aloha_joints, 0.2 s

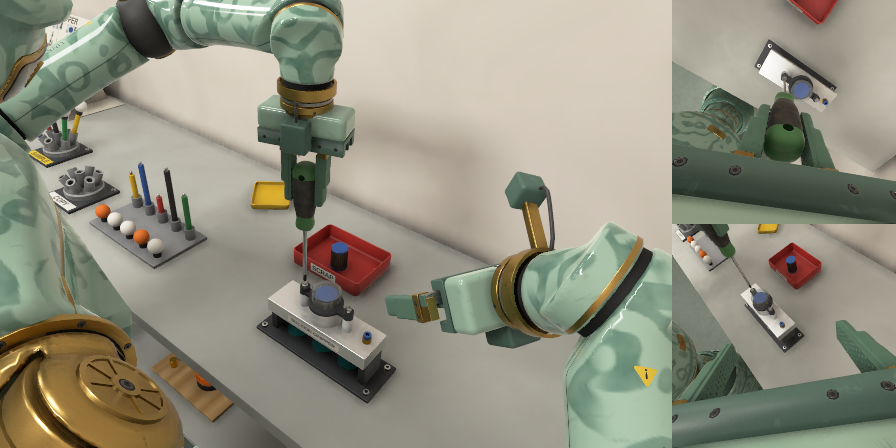R joints 51 75 -19 119 -89 89 -56, 432 -260 269, 25 71 -66, 94 -33 0, 110. L joints 121 7 -87 89 -108 119 73, 427 -26 281, 0 0 -100, 51 -86 0, 32. Torso joints 298. Base. Camera 80 -455 614, 57 60 -57, 75 -66 5
[2.118, 0.129, -1.520, 1.545, -1.885, 2.070, 1.278, 0.29, 0.884, 1.303, -0.326, 2.079, -1.559, 1.548, -0.986, 1.00, 0.298, 0.000, 0.000, 0.000]

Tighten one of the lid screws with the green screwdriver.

[2.096, 0.122, -1.494, 1.532, -1.927, 2.109, 1.746, 0.20, 0.884, 1.302, -0.327, 2.079, -1.560, 1.548, -0.986, 1.00, 0.298, 0.000, 0.000, 0.000]
